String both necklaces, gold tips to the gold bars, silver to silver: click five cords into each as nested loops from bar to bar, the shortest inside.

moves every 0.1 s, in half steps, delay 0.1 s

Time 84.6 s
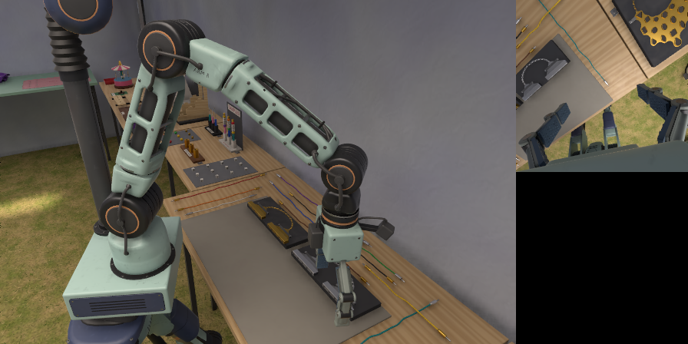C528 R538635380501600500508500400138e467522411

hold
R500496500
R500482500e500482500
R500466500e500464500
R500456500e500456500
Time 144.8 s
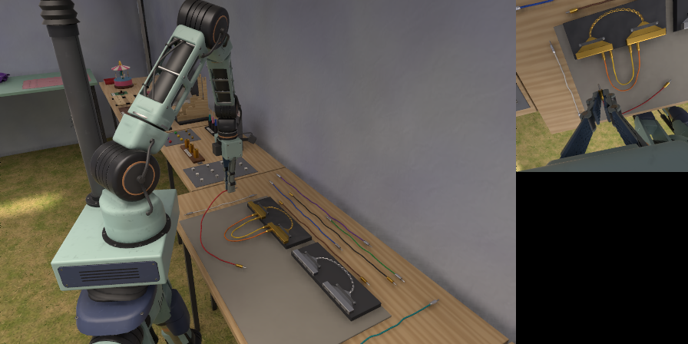C528 R480661523499600499547499412008e475523469

R526608522
R520582514
R516550508
R509522503
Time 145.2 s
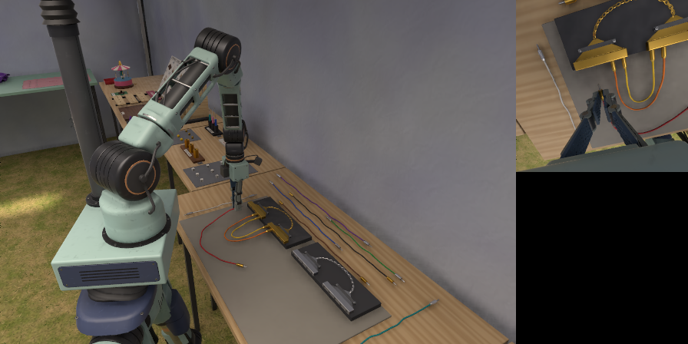C528 R484679527500600500547500412008e479537479

hold
hold
hold
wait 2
R511504498
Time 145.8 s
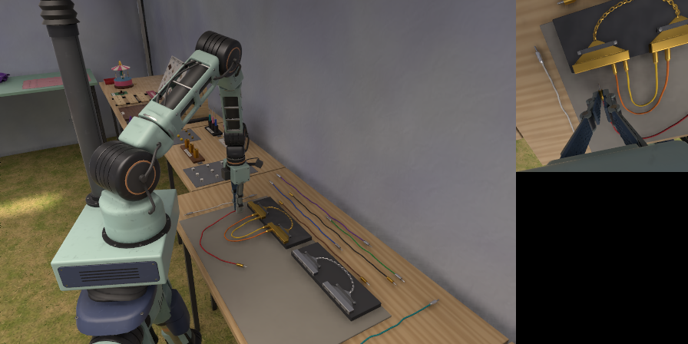C528 R484680527500600500547500412008e479537479

R522508497
R529512496
R531514496
R528510500
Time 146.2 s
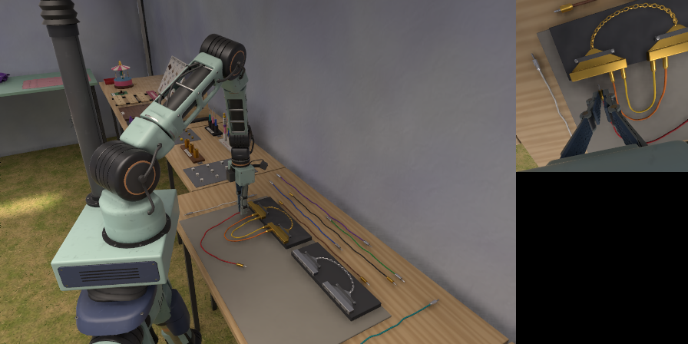C528 R490683526500600500547500412008e483540479

R523502506
R518500509
R517500511
R521498512503502497500
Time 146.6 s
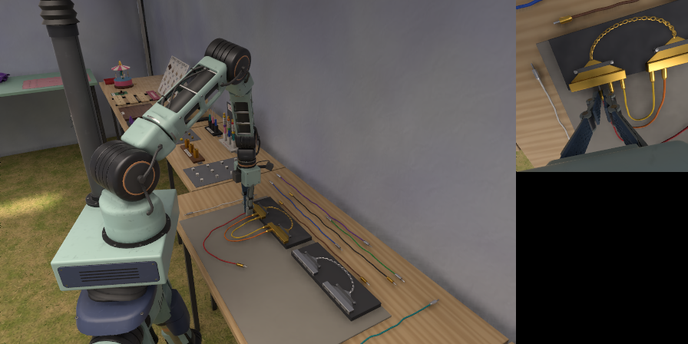C528 R494683528500600499547500412008e485542478

R523498513
R525498513504500495500
R527496514505500493500
R525496513
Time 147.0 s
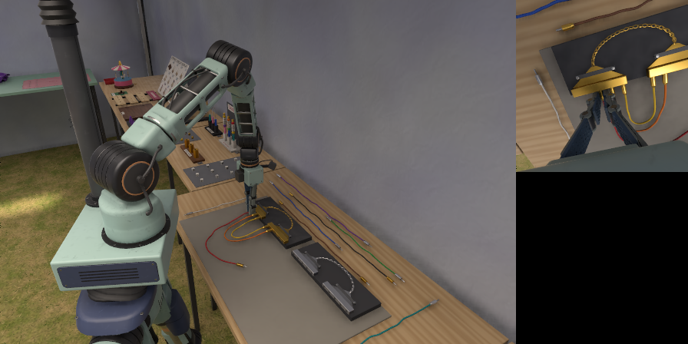C528 R496683529501600500547500411008e485542478

R523496513
R509498505501500498500
R498498499500500500500e507498494
R497498497e507498494
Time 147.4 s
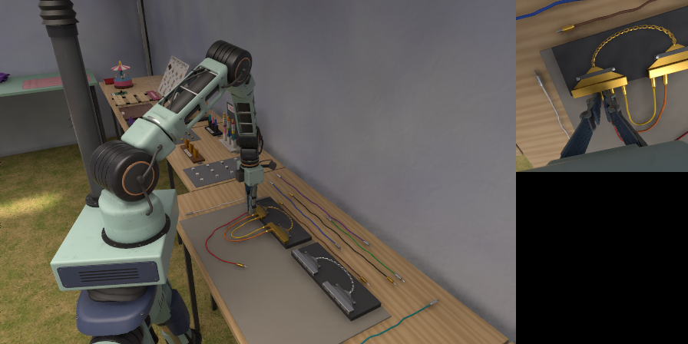C528 R496683529501600500546500411008e486543478

R497498497e503498497
R497498497499500502500
hold
hold
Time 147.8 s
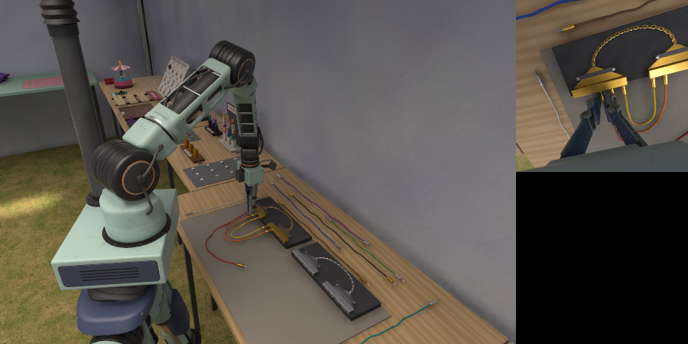C528 R496683529500600500547500411008e487543477

R497498497500500500510
R497498497500500500505
hold
R498500499
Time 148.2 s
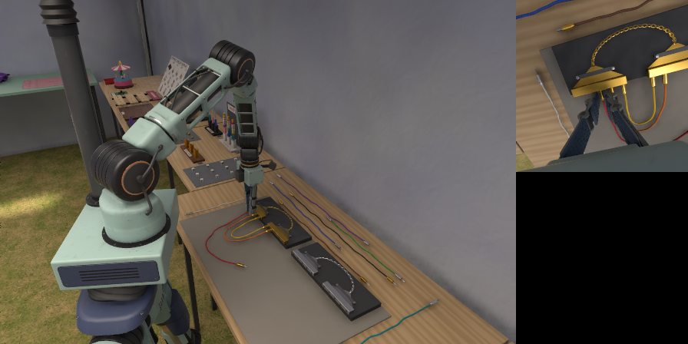C528 R496683529500600501547501412013e487542477

R500498500
R500484500
R500468494500502500503
R498456465500514500500
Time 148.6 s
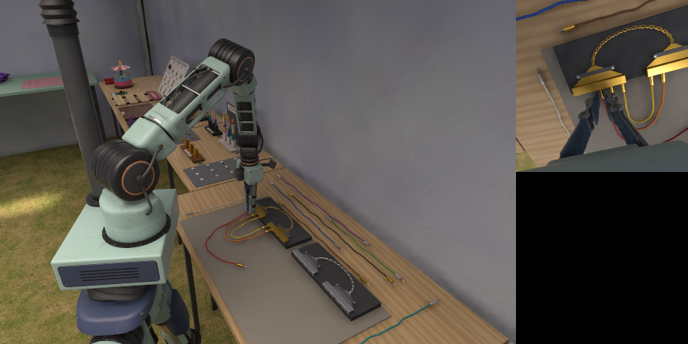C528 R496678527500600501545500411015e486540476

R496452430500526500500
R494458400500536500500
R494472383497544501500
R493484378497546501500
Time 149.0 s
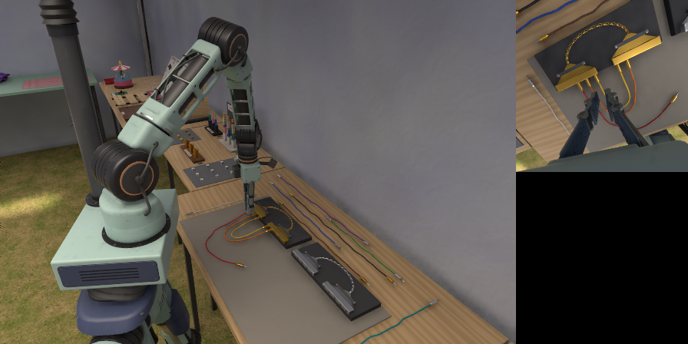C528 R494671508500600501522501402016e482525466

R492492376497546501500
R492502378500546500500
R493512378500546500500
R494518383497544501500
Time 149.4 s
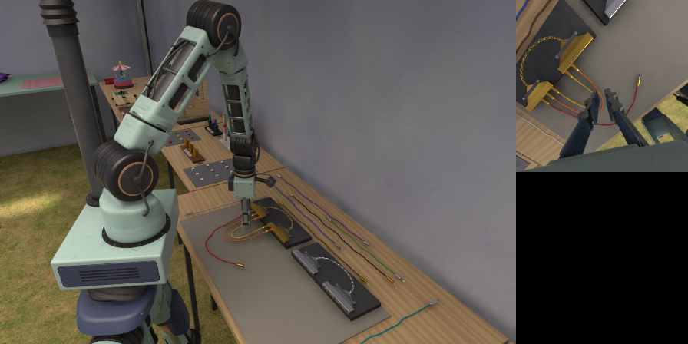C528 R492671478500600501482501402016e480517457

R494520400497538501500
R495516426497528501500
R498510452498518499500
R501504479
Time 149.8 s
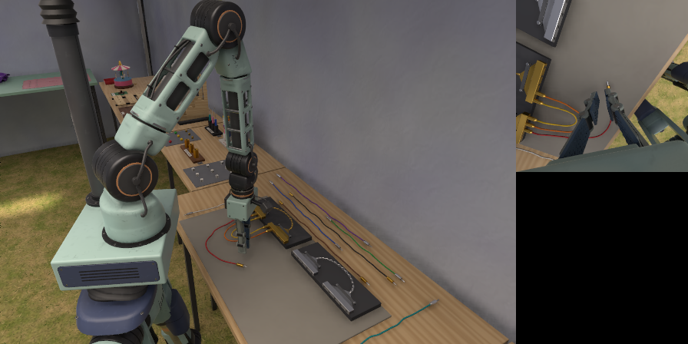C528 R492674464500600501464501407016e482517455

hold
R500500500
hold
R500502500
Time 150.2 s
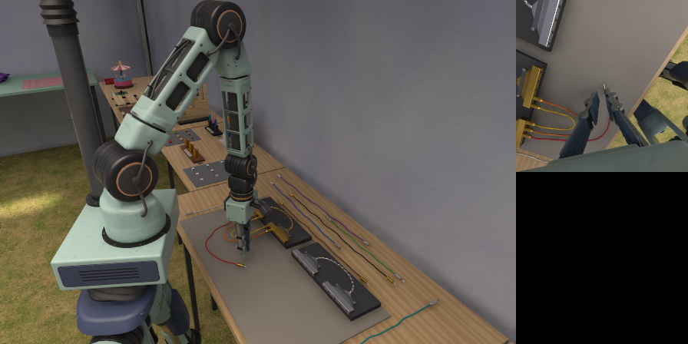C528 R491674463500600500464500407016e482517455

R496510501
R492520499
R483534500
R479544499500502500500
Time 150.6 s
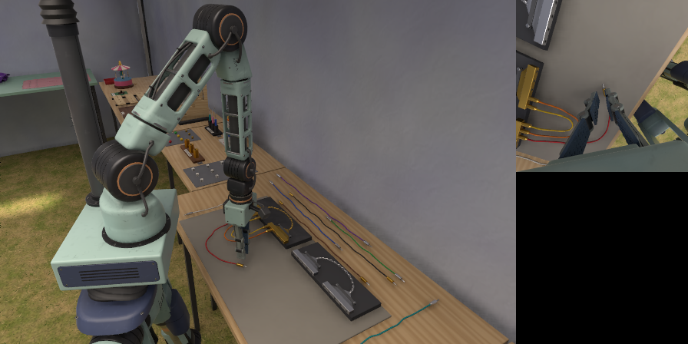C528 R489680463500600500464500407016e483521460

R484540498
R492532499
R496524499
R498520499
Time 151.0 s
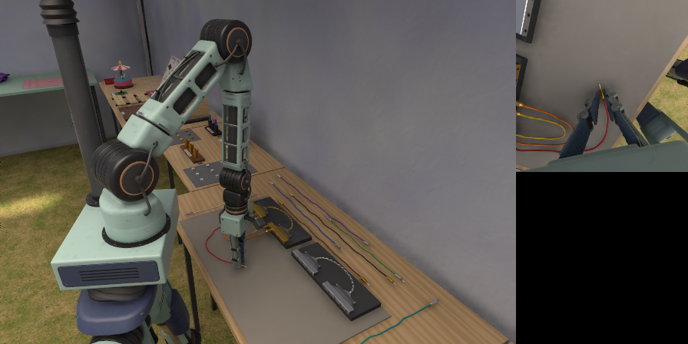C528 R487686463500600500463500407016e485529467

R500512500
hold
R500506500499500502492
R500506500499500502492
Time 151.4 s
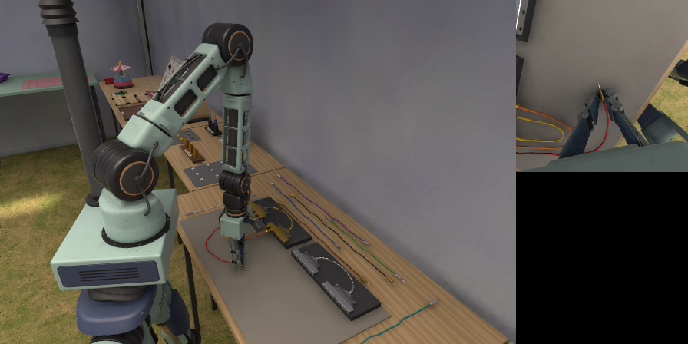C528 R487687463500600500463500407016e486529467

R500506500500500500492
hold
hold
hold
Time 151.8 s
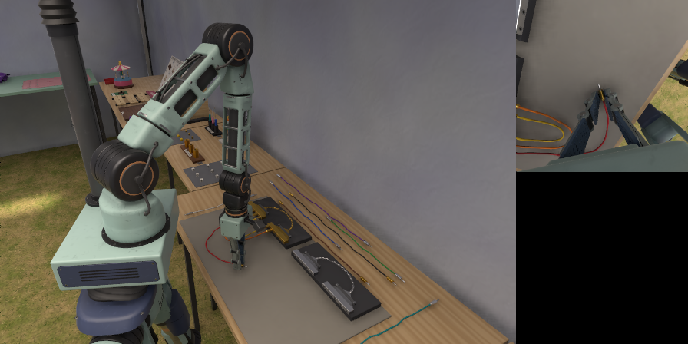C528 R487687463500600500463500407009e486530467

R498504499500500500495
hold
hold
hold
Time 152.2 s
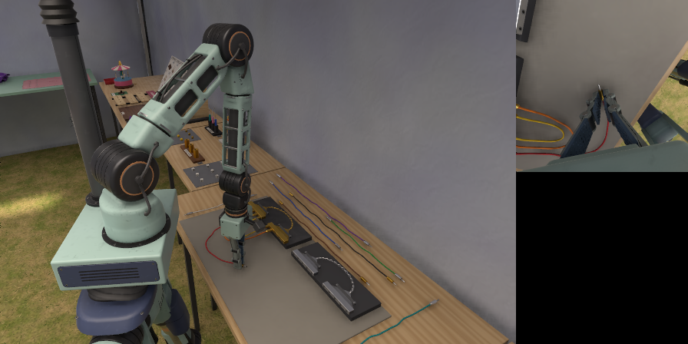C528 R487687463501600501463501407008e486530467

hold
hold
R499490502499498502500
R504474508499492502500
R516468531500472500500
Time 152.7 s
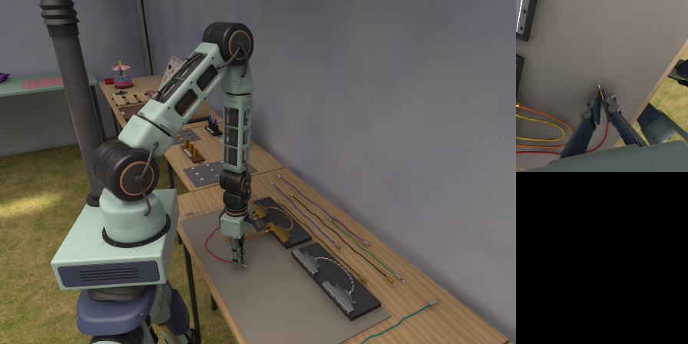C528 R488684464500600500468500405008e485527465

R529472560500452500500
R538484578500438500500
R543492582500432500500
R542496582500432500500e528516487
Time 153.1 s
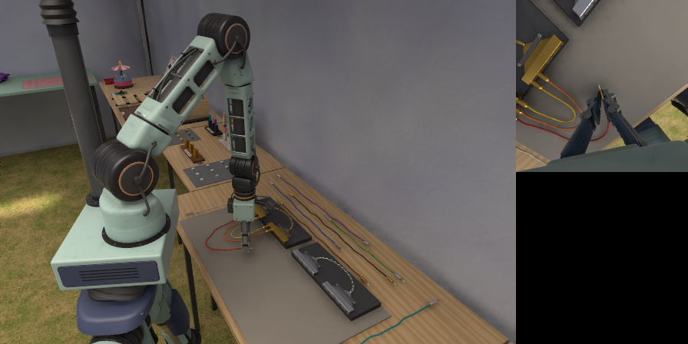C528 R495681479500600500509500400008e485525463

R538496576502438501500e536522483
R530496558503452499500e528518487
R520498539503468499500e517514494
R510500521
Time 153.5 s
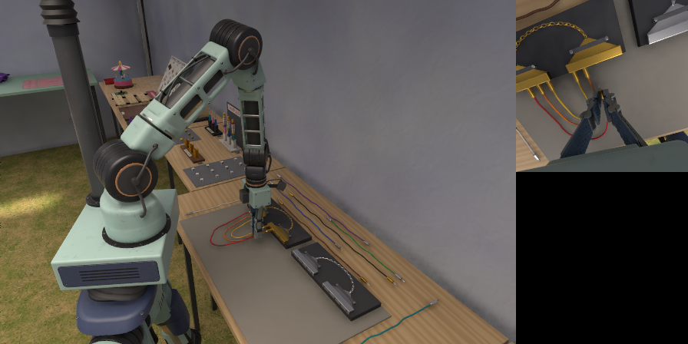C528 R502680492500600500546500411008e491529460

R500500506502496501500
R500500500
hold
hold
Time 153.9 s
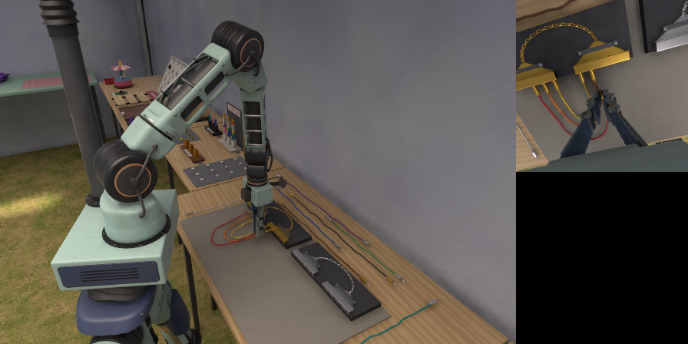C528 R502680493500600501547501412008e492529459

R510504497
R519510494
R530514494
R534514495
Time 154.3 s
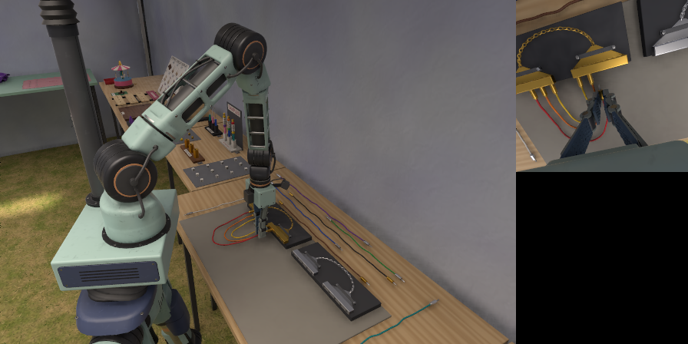C528 R506682492500600501546501411008e495532458

R528510500
R521502508
R517500511
R517500511
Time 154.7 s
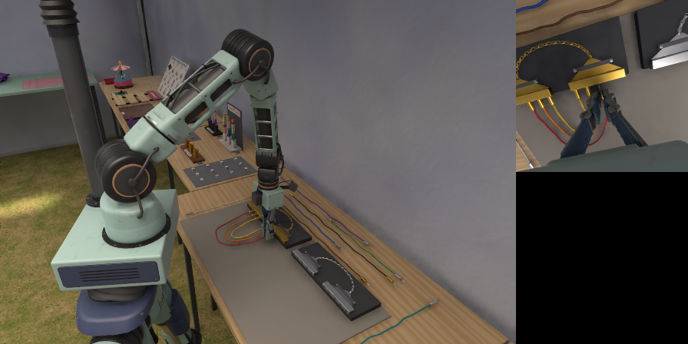C528 R511683493500600500547501411008e498534457

R520500509501500498500
R525498513502500494500
R527498514
R531498515505500493500
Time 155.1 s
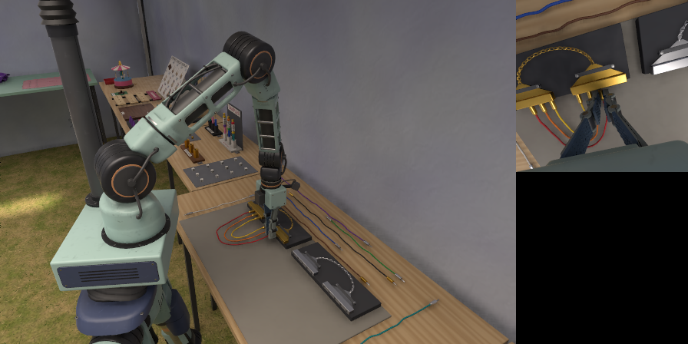C528 R513683494500600500547500412008e498535457

R527498514
hold
R509498505501500498500
R498498499500500500500
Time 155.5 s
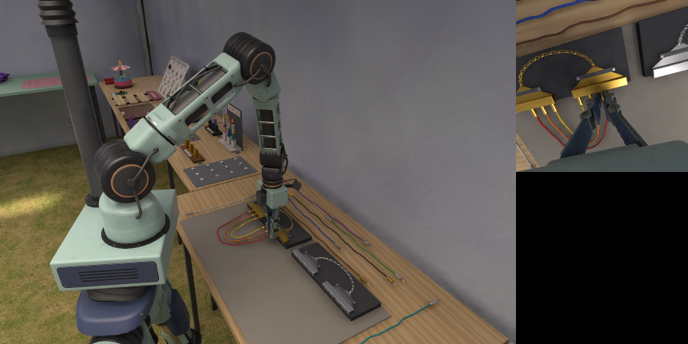C528 R514683494500600500547500412008e499536457

R495498496
R495498496500500500500
hold
hold
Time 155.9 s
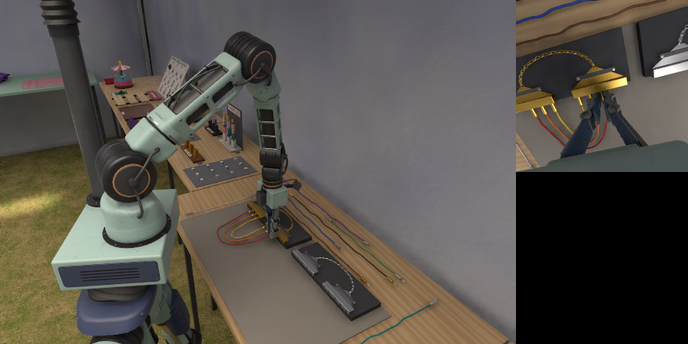C528 R514683494501600501547500412008e498535457

R496498499499500502510
R496498499499500502505
hold
R498500499
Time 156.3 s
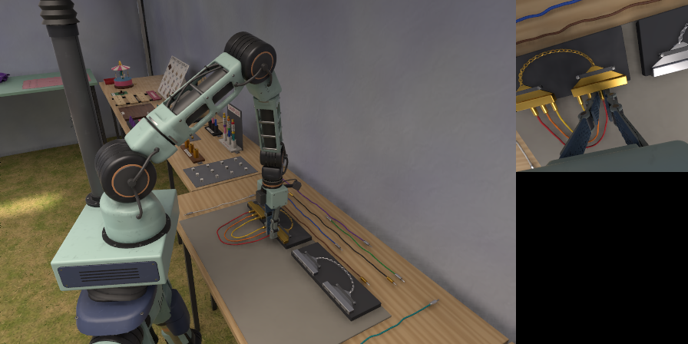C528 R513683494500600500547500412013e499535457

R498492499
R500476500
R504462518500486500503
R509456550500462500500
